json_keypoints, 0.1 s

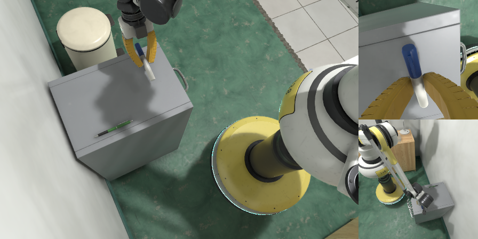R 595 63 668, -27 16 -95, -57 -82 2, 17. Camera 323 446 1422, 9 -33 -94, -86 -50 9
{"arm": {"points": [627.3, 44.2, 781.5, 604.9, 78.6, 667.2, 584.1, 48.4, 668.1]}}

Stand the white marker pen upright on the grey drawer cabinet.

{"arm": {"points": [613.8, 68.9, 803.2, 605.9, 89.6, 684.0, 586.4, 62.6, 685.3]}}
